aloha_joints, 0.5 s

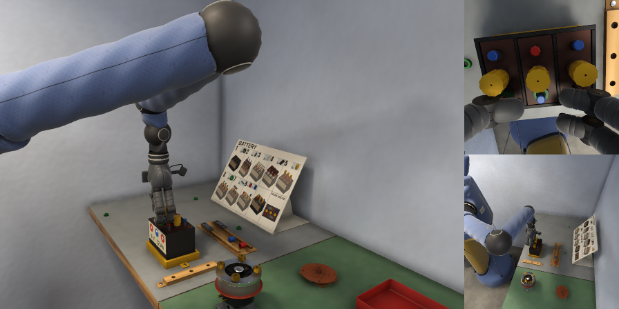R joints 120 49 -123 132 -71 9 -74, 573 -260 126, 0 0 -100, -45 -89 0, 34, tips 0 -29 158, 15 27 160, -15 27 160. Torso joints 683. Base. Camera -54 -1042 558, 76 61 -23, 63 -78 1
[2.103, 0.847, -2.142, 2.300, -1.232, 0.154, -1.299, 0.22, 0.000, -0.029, 0.158, 0.015, 0.027, 0.160, -0.015, 0.027, 0.160, 0.683, 0.000, 0.000, 0.000]

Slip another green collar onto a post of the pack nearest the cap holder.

[2.130, 0.801, -2.116, 2.246, -1.242, 0.220, -1.302, 0.22, 0.000, -0.029, 0.159, 0.015, 0.027, 0.161, -0.015, 0.026, 0.160, 0.683, 0.000, 0.000, 0.000]
